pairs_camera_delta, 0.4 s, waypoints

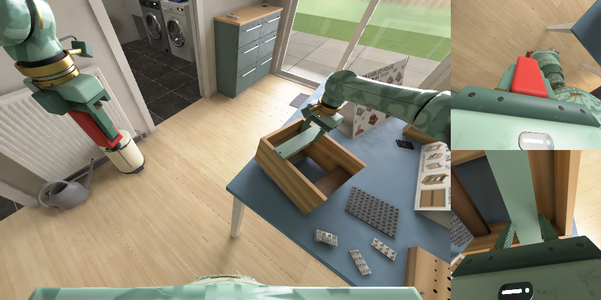R 326 -60 653, -3 60 80, -55 -68 48, 49. L -273 -44 373, 2 63 77, 96 19 -18, 42. Base. Head 0 50. Camera 635, 0 -64 -77

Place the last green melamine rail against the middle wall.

R: position x=+1 y=+1 z=+1 grip=+21 | L: position x=+1 y=-1 z=-1 grip=-10 | base forward=+0 left=+0 turn_left=+0.0
